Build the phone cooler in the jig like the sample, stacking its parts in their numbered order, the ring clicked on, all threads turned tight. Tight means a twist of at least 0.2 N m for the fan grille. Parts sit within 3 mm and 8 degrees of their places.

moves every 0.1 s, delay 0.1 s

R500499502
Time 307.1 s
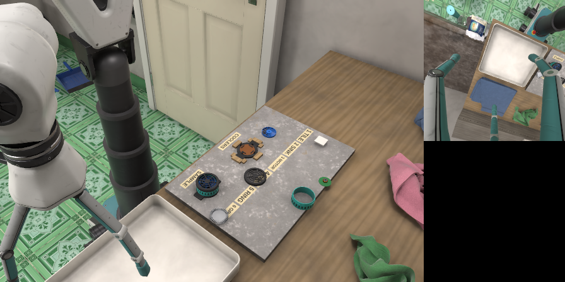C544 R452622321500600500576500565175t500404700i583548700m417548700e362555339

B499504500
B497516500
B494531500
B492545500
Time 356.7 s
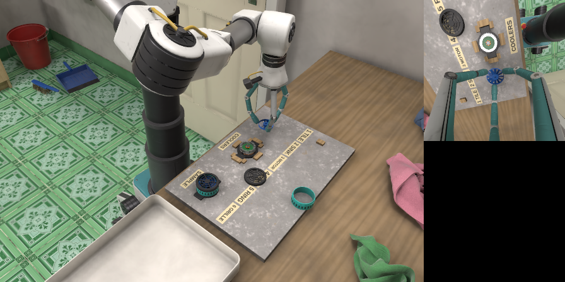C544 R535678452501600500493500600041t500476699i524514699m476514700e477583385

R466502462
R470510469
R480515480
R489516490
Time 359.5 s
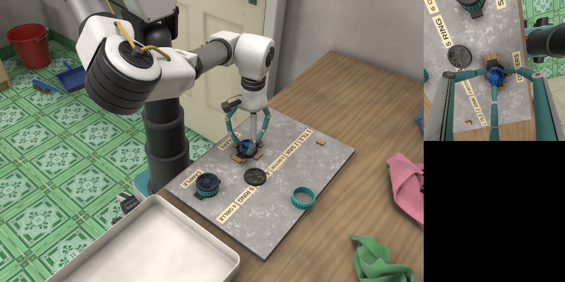C544 R524686440500600500493500600052t500469699i529517699m472516700e463586378

Ri507504500
hold
hold
hold
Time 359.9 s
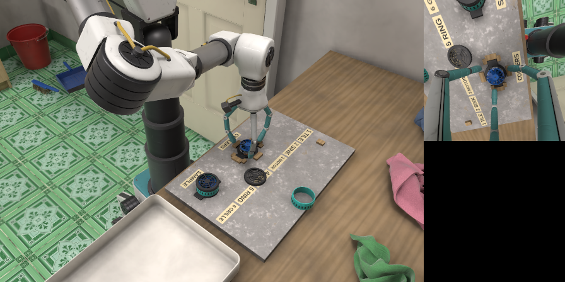C544 R524686440500600500493500600072t500458699i537522699m463521700e463586378

R500497502
R500495502
R501487502e501490497
R501479500
R504475496
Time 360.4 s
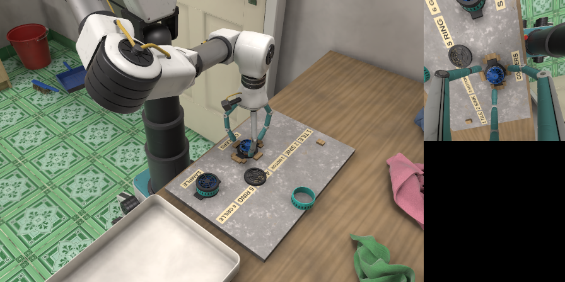C544 R524684440500600500493500600072t500458699i537522699m463521700e463585378

R508477489
R518483477
R527489465
R535494455
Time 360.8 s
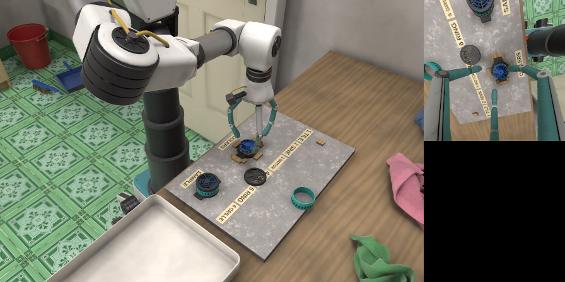C544 R529677434500600500493500600072t500458699i537522699m463521700e463578376

R538497449
R540498447
R540499446e508491502
R541500446e511493504
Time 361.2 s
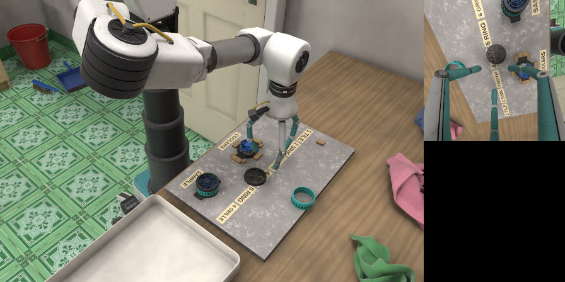C544 R539676419500600500493500600072t500458699i537522699m463521700e464576375

R540501447e513496506
R536505452e515501508
R531510460
R521515473
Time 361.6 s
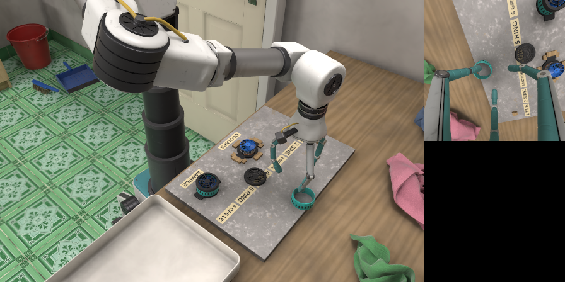C544 R552678402500600501493499600072t500458699i537522699m463521700e468574377

R512517485
R504513494
R501507499
hold
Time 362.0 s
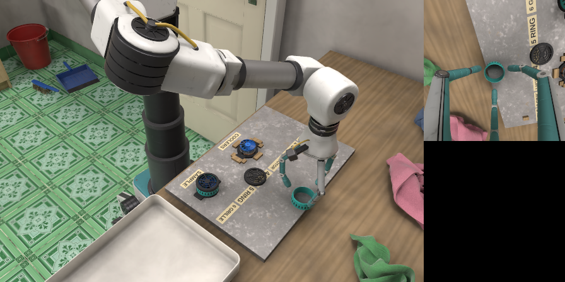C544 R556683396500600500493500600072t500458699i537522699m463521700e471577380

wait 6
R500498502
hold
hold
hold
R500506501
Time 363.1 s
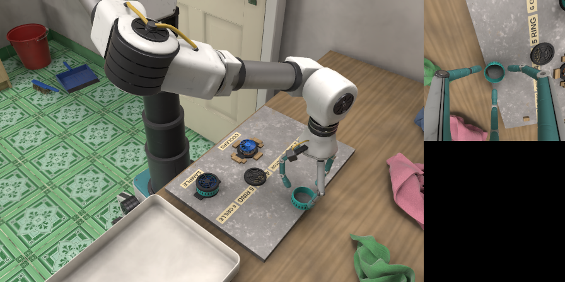C544 R556683396500600500493500600072t500458699i537522699m463521700e471577380

R500513501
R499516502
R499514502
hold
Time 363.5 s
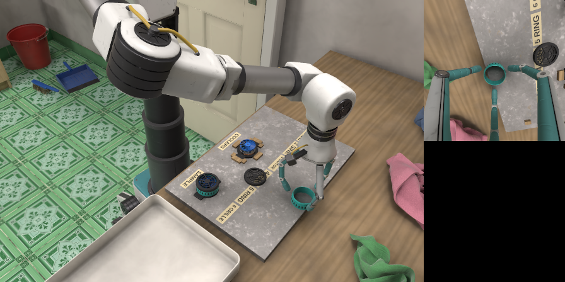C544 R556687396500600500493500600072t500458699i537522699m463521700e472580381

R500504501
hold
hold
hold
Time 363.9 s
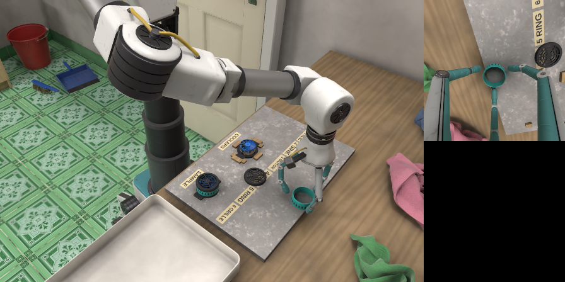C544 R556688396500600500493500600072t500458699i537522699m463521700e472581381

hold
Rt500505500i496497500m504497500
hold
Rt500505500i496497500m504497500
Rt500505500i496498500m505498500
Rt500505500i496498500m505498500
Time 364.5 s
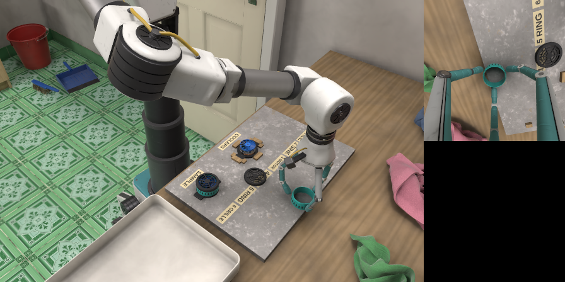C544 R556688396500600500493500600062t500464699i533519699m467518700e472581381

Rt500505500i496498500m505497500
Rt500500501i496498500m505497500
Rt500503499i495497499m505497499
Rt500510497i488493497m512493496
Rt500517495i480489494m520489494
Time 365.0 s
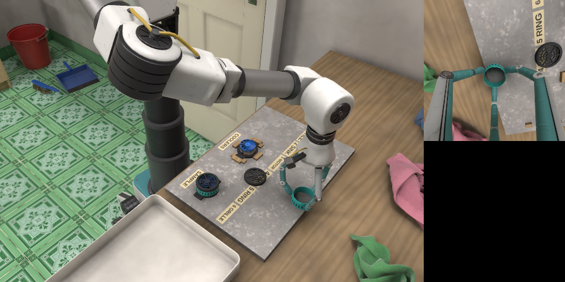C544 R556688396500600500493500600055t500466700i530517700m471516700e472581381

Rt500517496i478487494m521488494
hold
Rm521487494
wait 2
R500492502
R499484502
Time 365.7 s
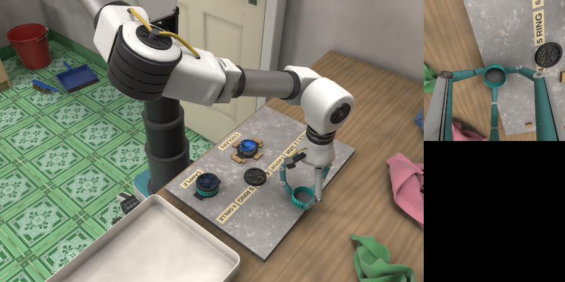C544 R556689396500600500493500600052t500469699i529517699m472516699e472581381

R497472505
R493465511e492479490
R483466525e488479488
R473472539e485484488
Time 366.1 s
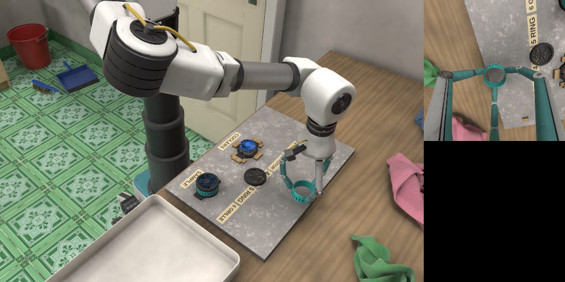C544 R554680398500600500493500600052t500469699i529517699m472516699e469575378

R465483550e485492490
R461491555e486498492
R460496556
R459499557
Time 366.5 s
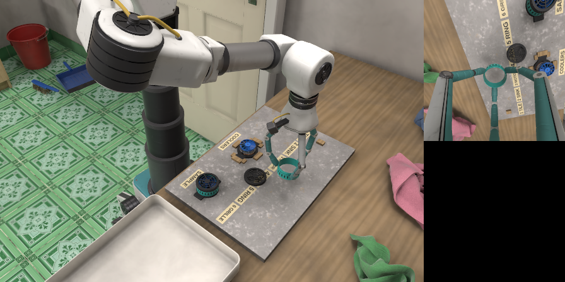C544 R545675411501600499493501600052t500469699i529517699m472516699e466573376

R459499557
R459500556
R464505551
R469510544
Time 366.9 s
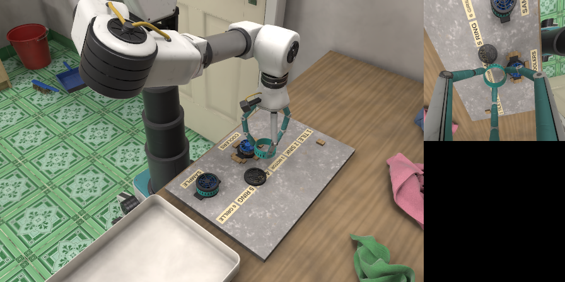C544 R531675431501600499493501600052t500469699i529517699m472516699e463577375

R479514531
R488516518
R495512508
hold
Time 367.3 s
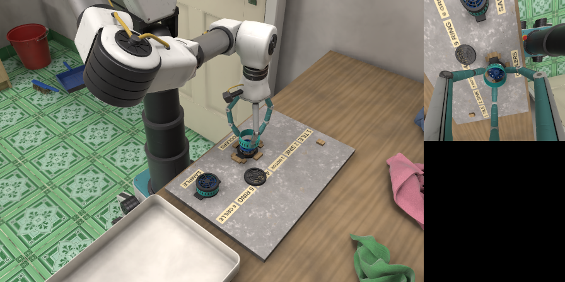C544 R524679440500600500493500600052t500469699i529517699m472516699e464581377

R500502502
hold
hold
hold
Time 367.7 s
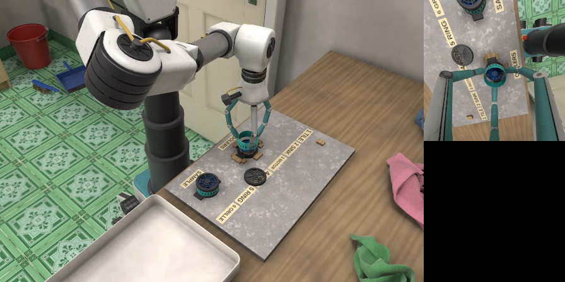C544 R524681441500600500493500600052t500469699i529517699m472516699e464582377

R500500501t500524493i468480488m533482488
R500501501t500532490i458474482m542476482
R500503501t500533490m542476482
R500505501i457474482m542475482e500500500
R500506501t500532490
